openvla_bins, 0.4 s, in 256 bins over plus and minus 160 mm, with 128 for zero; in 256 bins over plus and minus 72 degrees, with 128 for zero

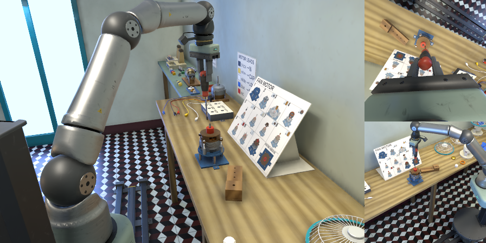R 84 -161 1091, 6 92 38, -62 -26 74, 31. Base. Camera 610, -7 -92 -38

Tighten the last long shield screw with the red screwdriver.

161 157 117 127 111 121 50 128 128 128
